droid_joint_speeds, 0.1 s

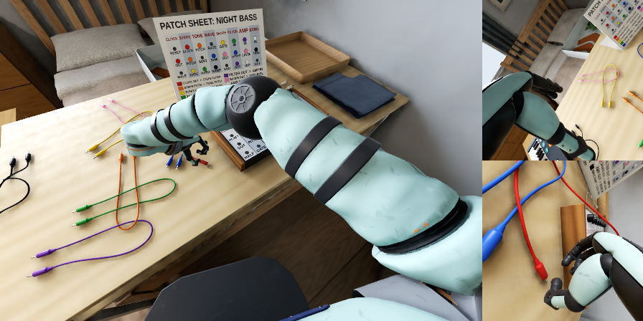R joints 110 1 -115 57 -126 117 -116, 505 -1 832, -32 -39 -86, 77 -63 0, 12, tips 15 22 90, 14 57 92, 5 36 62. L joints 28 138 8 101 152 -82 46, 423 344 1250, 0 0 -100, -100 0 0, 81, tips 13 10 103, 18 -89 104, 3 -90 105. Torso joints 201. Base. Head -14 46. Camera 162 -17 1309, 54 -17 -83, -24 -97 5

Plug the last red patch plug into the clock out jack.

[-0.03, 0.06, 0.05, 0.12, -0.04, -0.12, 0.11, 0.84, 0.000, 0.000, 0.000, 0.000, 0.000, 0.000, 0.000, 0.000, 0.000, 0.00, 0.00, 0.00, 0.00, 0.00, 0.00, 0.00, 0.00, 0.000, 0.000, 0.000, 0.000, 0.000, 0.000, 0.000, 0.000, 0.000, 0.000, 0.000, 0.000, 0.00, 0.00, 0.00]
